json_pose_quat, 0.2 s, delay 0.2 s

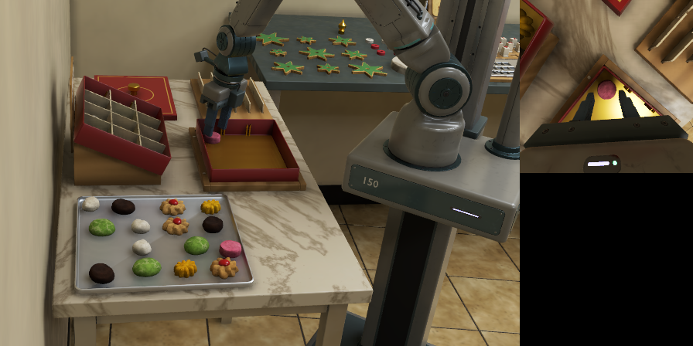R 115 -472 29, -2 -16 -99, -99 11 0, 45. Base. Camera 1488 283 755, -80 -37 -47, -46 88 10
{"arm": {"position": [0.115, -0.472, 0.029], "rotation": [0.062, 0.665, -0.742, 0.055], "gripper": 0.045}, "base": [0.000, 0.000, 0.000]}

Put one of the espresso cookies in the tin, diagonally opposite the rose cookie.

{"arm": {"position": [0.173, -0.438, 0.064], "rotation": [0.058, 0.629, -0.774, 0.045]}}
